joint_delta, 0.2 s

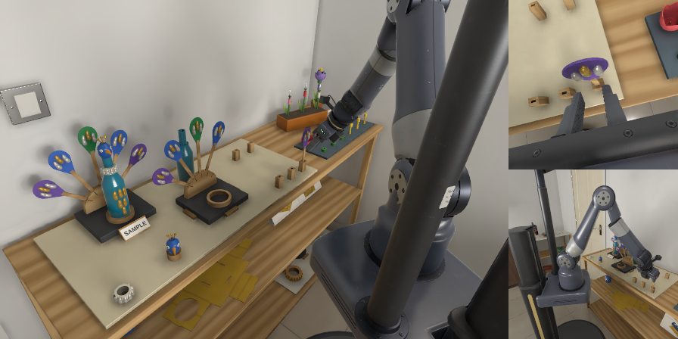R joints 15 39 101 59 27 -96, 549 -40 124, 47 28 -84, 51 -86 -1, 28. Torso joints 532. Base. Camera -302 481 625, 80 -29 -52, -33 -94 2

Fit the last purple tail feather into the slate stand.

R488547473534478470500 B500500500
